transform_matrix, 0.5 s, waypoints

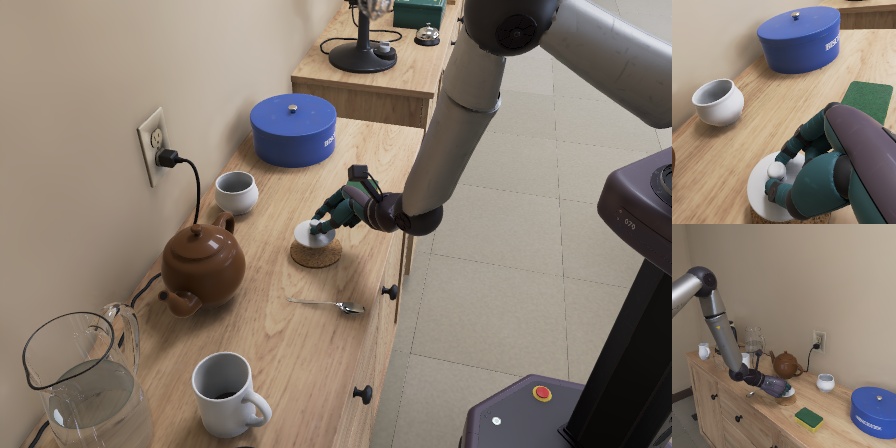R 436 -430 66, 64 -40 -66, -53 -85 0, 7, tips 16 32 124, 16 61 126, 7 46 63, -10 43 56, -22 42 51. Camera 821 297 750, -39 -66 -64, -86 50 0
matrix: 0.557 -0.534 0.635 0.436 -0.350 -0.845 -0.404 -0.430 0.753 0.002 -0.658 0.066; gripper: 0.007; thumb: 0.016 0.032 0.124; index: 0.016 0.061 0.126; middle: 0.007 0.046 0.063; ring: -0.010 0.043 0.056; little: -0.022 0.042 0.051

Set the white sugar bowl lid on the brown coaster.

matrix: 0.558 -0.534 0.636 0.436 -0.350 -0.845 -0.403 -0.430 0.753 0.002 -0.658 0.038; gripper: 0.000; thumb: 0.017 0.042 0.122; index: 0.017 0.052 0.123; middle: 0.007 0.045 0.063; little: -0.021 0.041 0.052
